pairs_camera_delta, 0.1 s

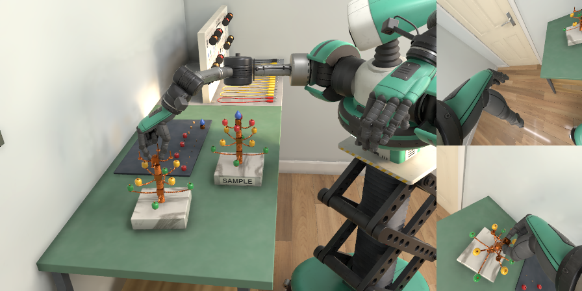R -171 26 1079, 4 91 41, -100 7 -5, 6, tips 15 31 124, 16 60 125, 7 45 62, -10 43 56, -22 41 51. L 311 -25 751, 6 88 47, 86 -29 43, 96, tips 15 12 123, 21 -106 124, 4 -106 125, -13 -107 122, -28 -104 102. Base. Camera 1537, -6 -88 -47

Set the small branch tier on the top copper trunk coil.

R: position x=+0 y=+5 z=+2 rotation rx=-0.3 ry=+0.3 rz=+0.0 grip=-6 thumb thumb_x=+3 thumb_y=+16 thumb_z=-5 index index_x=+3 index_y=-15 index_z=-6 middle middle_x=+0 middle_y=+0 middle_z=+0 ring ring_x=+0 ring_y=+0 ring_z=+0 little little_x=+1 little_y=+0 little_z=+0 | L: position x=+0 y=+0 z=+0 | base forward=+0 left=+0 turn_left=+0.0
